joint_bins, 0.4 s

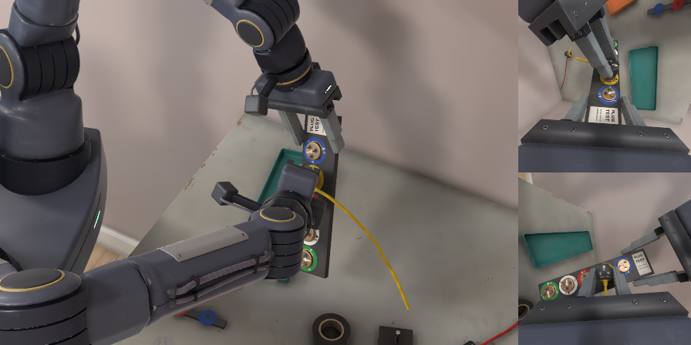R joints 17 54 44 92 12 34 10, 511 77 260, 2 88 -47, 18 46 87, 29. L joints -34 25 -22 98 -20 45 91, 526 136 296, 35 -1 -94, -86 40 -32, 59. Torso joints 557. Base. Camera 593 -661 1079, -13 67 -73, 98 19 0

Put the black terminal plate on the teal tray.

126 131 127 125 127 128 128 0 130 128 130 127 131 130 124 115 128 128 128 128
